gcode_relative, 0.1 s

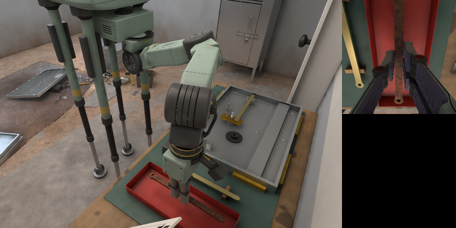R 724 -370 889, 0 0 -100, 5 -100 0, 11. Base. Camera 882 -623 1346, -48 63 -61, 79 62 1

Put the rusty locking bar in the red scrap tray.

G91 G1 X0.0 Y0.0 Z0.0 A0.0 B0.0 C0.0 S0.0
